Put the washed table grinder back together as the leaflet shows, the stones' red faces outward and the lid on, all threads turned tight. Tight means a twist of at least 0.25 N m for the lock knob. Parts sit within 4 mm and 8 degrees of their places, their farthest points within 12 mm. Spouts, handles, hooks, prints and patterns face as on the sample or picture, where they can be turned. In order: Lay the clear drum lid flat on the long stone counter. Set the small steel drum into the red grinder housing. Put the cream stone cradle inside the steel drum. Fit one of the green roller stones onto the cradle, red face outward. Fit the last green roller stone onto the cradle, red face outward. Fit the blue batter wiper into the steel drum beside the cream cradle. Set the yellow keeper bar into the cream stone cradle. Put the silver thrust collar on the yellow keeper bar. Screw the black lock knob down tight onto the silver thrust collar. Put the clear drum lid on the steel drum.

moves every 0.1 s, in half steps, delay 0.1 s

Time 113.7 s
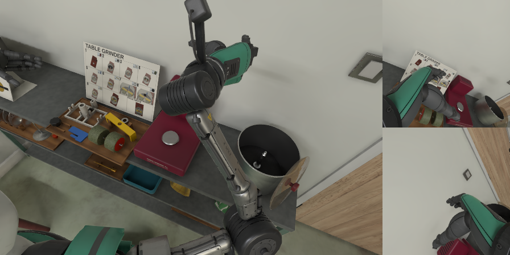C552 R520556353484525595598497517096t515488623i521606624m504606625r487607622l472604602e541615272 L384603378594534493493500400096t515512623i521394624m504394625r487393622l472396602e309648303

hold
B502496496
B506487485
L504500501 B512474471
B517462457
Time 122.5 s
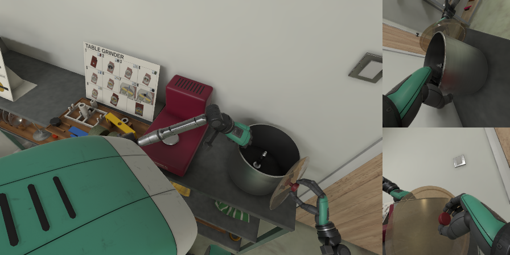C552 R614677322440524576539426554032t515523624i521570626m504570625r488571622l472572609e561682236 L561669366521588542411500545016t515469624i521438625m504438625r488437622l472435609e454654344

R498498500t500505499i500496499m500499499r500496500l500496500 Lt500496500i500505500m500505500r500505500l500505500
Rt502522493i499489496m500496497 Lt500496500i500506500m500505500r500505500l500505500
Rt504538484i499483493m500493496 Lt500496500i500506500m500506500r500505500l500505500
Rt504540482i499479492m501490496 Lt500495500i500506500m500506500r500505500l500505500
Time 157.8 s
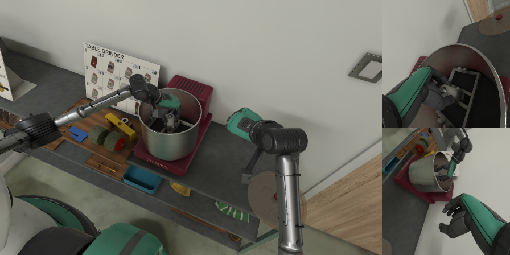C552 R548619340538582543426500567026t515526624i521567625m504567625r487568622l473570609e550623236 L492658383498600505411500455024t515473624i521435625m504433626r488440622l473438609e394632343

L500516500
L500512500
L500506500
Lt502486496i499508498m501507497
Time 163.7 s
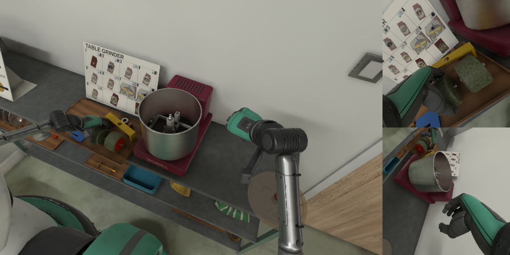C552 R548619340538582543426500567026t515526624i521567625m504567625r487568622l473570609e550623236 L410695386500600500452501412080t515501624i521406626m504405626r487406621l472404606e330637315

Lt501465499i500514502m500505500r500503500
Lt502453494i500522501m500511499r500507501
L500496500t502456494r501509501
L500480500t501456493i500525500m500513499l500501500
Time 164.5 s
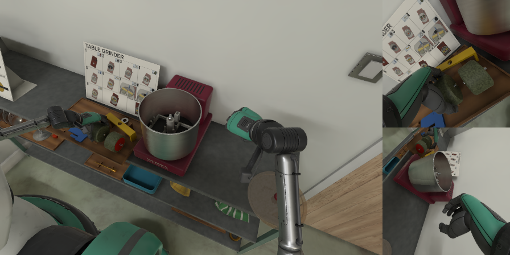C552 R548619340538582542426500567026t515526624i521567625m504567625r487568622l473570609e550623236 L412685387502600502452503412077t517497625i521405626m504405626r487406621l472407607e329633317

L558398523520498488500
L565408525521498485500
L567410527523498485500
L567410527523498485500t499456493m501513499r501508501
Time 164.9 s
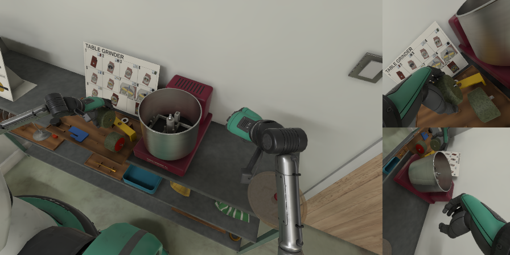C552 R548619340538582542426500567026t515526624i521567625m504567625r487568622l473570609e550623236 L423667392509599514454517413077t517497625i521405626m504405625r487406621l472407607e334636321

L568410525523498485500
L566410523523498485500
L566410525525498483500
L566412525525498483500
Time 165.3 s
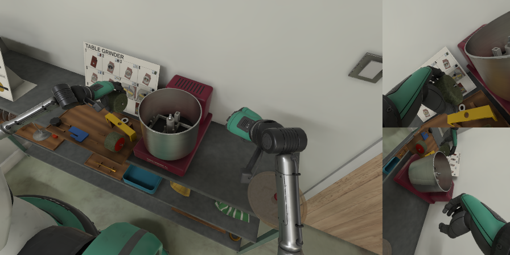C552 R548619340538582542426500567026t515526624i521567625m504567625r487568622l473570609e550623236 L438649399519593530459536416077t516498625i521406626m504405626r488406622l472407607e346640327

L566412525523498485500
L568414525523498485500
L575422519521498483500
L589444508511500485500e579496526
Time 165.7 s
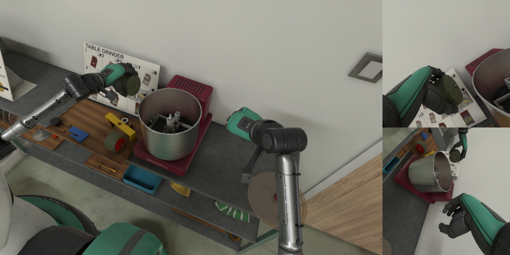C552 R548619340538582542426500567026t515526624i521567625m504567625r487568622l473570609e550623236 L453631405529584546465554424077t516498625i521406626m504406626r488406622l472407607e360642333

L598466492501502487500e586496521
L591482459492502491500e580500510
L575490429485502497500e569504500
L556502417478502504500i499523500r500507500e559500498
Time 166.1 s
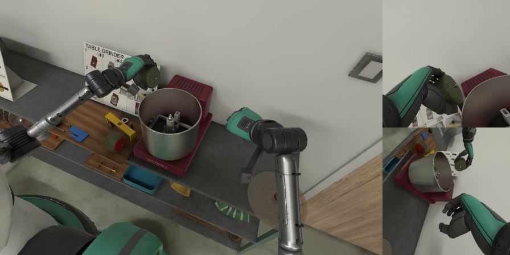C552 R548619340538582542426500567026t515526624i521567625m504567625r487568622l473570609e550623236 L474623402537581546470557424077t516498625i521406626m504406626r488406622l472407607e381642337

L541516422472500512500e553496499
L526532448470500521500e546490503
L515542474470502525500e530478516
L507552494471502526500e517468523
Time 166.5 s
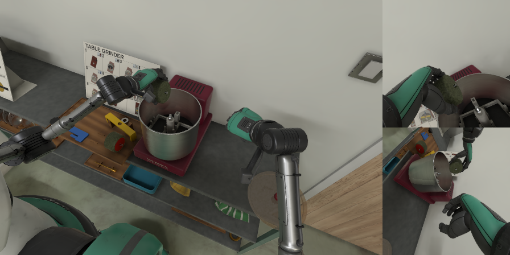C552 R548619340538582542426500567026t515526624i521567625m504567625r487568622l473570609e550623236 L482628389530590532466541415077t516498625i521406626m504406626r487406622l472407607e389641337

L502552502471500526500e514462526
L503548504471500526500e517460523
L502546502475500526500e524468516
L502534500482500520500e524480507
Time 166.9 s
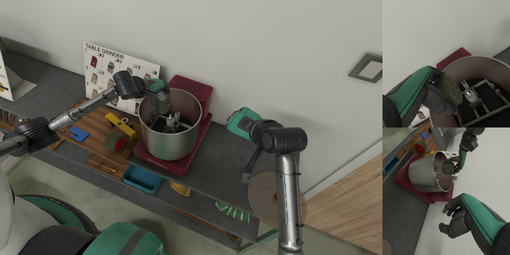C552 R548619340538582542426500567026t515526624i521567625m504567625r487568622l473570609e550623236 L483640388511599511460514409077t516498625i521406626m504406626r487406622l472407607e393634342

L502520500486500513500
L500506500
L498496498498500502500
hold
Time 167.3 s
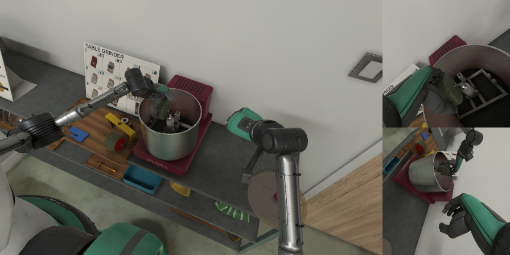C552 R548619340538582542426500567026t515526624i521567625m504567625r487568622l473570609e550623236 L483647388501600500460500409077t516498625i521406626m504406626r487406622l472407607e396631343

hold
hold
hold
L492520500503502504500
L484546501505502505500
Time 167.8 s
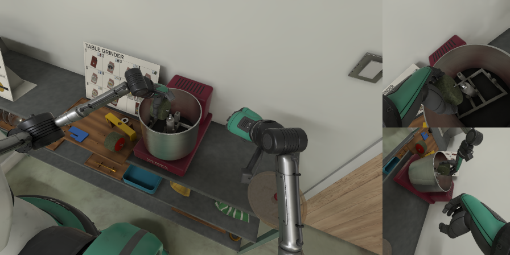C552 R548619340538582542426500567026t515526624i521567625m504567625r487568622l473570609e550623236 L483647388500600500459500409077t516498625i521406626m504406626r487406622l472407607e397631343

L488560500
L498556500
L504558497
L502554498
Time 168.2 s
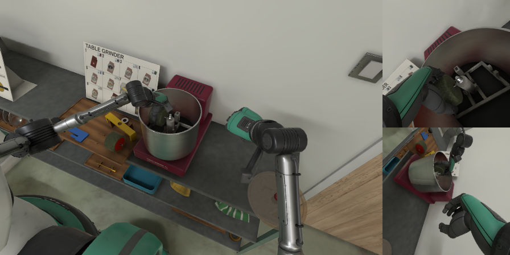C552 R548619340538582542426500567026t515526624i521567625m504567625r487568622l473570609e550623236 L481659388498600502459501409077t516498625i521406626m504406626r487406622l472407607e393636340

L500540498
L500522498
L500514498
L500514498
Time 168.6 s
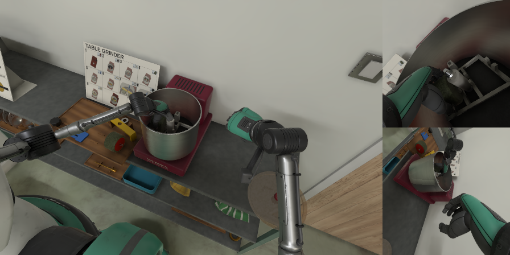C552 R548619340538582542426500567026t515526624i521567625m504567625r487568622l473570609e550623236 L481669388498600502458501409077t516498625i521406626m504406626r487406622l472407607e392639338

L500506498
hold
hold
L500500500t500466497i500518501m500509500r501506500l500501501
Lt500488501i500506501m500503500r500502500l500500501
